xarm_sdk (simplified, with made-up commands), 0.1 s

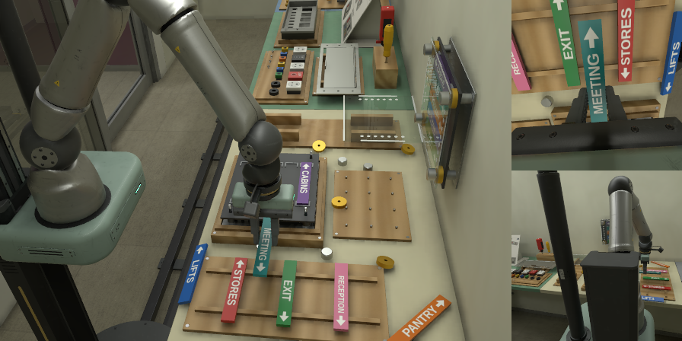R 478 -69 90, -2 -1 -100, -100 0 2, 25. Base. Camera 609 -786 786, -15 79 -59, 99 14 -7
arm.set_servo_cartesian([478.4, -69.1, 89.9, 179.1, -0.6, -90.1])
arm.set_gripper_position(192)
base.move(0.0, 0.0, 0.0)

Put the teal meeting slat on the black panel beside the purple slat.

arm.set_servo_cartesian([483.9, -16.6, 91.9, 178.1, -1.0, -90.1])
arm.set_gripper_position(0)
base.move(0.0, 0.1, 0.0)
